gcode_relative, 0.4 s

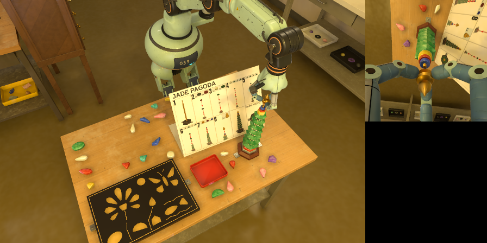R 655 8 322, 1 0 -100, -93 36 -1, 21, tips 0 -20 132, 16 8 132, -15 9 131. Base. Camera 1085 -526 1029, -55 26 -79, 45 89 -2

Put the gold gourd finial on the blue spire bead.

G91 G1 X1.3 Y-4.7 Z-8.1 A0.0 B0.0 C0.0 S6.4
